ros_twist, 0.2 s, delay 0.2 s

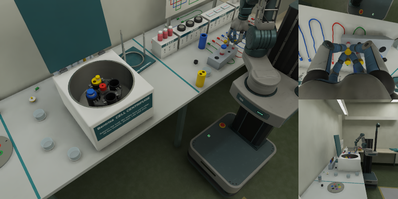R -203 -351 124, 0 0 -100, 81 -59 0, 17, tips 0 -20 156, 18 0 155, 0 17 156, -18 0 156. Base. Camera 993 303 1053, -39 -51 -77, -79 62 -1

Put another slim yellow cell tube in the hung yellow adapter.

twist: {linear: {x: 0.000, y: 0.000, z: 0.128}, angular: {x: 0.00, y: 0.00, z: 0.00}}
gripper: {position: 0.002}
thumb: {thumb_x: 0.000, thumb_y: 0.000, thumb_z: 0.000}
index: {index_x: 0.000, index_y: 0.000, index_z: 0.000}
middle: {middle_x: 0.000, middle_y: 0.000, middle_z: 0.000}
ring: {ring_x: 0.000, ring_y: 0.000, ring_z: 0.000}
cmd_vel: {linear: {x: 0.000, y: 0.000}, angular: {z: 0.00}}
